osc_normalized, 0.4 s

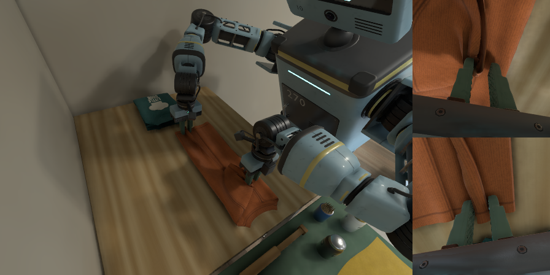R 518 -188 24, -1 0 -100, 100 8 -1, 20. L 413 118 29, -1 0 -100, -100 -9 1, 20. Base. Camera 745 356 536, -38 -63 -68, -89 45 8

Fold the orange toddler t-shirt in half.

[-0.106, -0.010, 0.058, 0.000, 0.000, 0.000, 0.64, -0.109, -0.012, 0.061, 0.000, 0.000, 0.000, 0.63, 0.000, 0.000, 0.000]
